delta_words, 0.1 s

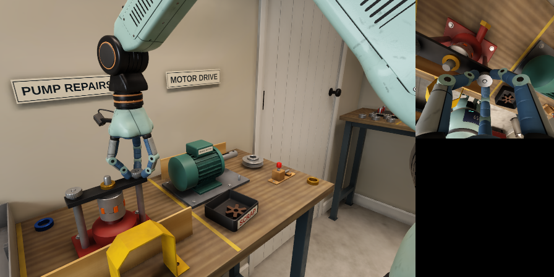R -169 241 500, -1 100 0, 79 1 62, 24, tips 0 -20 146, 18 9 146, -17 12 145. Base. Camera 390, -1 31 95, 100 2 0

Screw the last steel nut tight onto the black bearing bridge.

R right 0 tipaway 0 open 4t500497500i503502500m497502500 B500500500
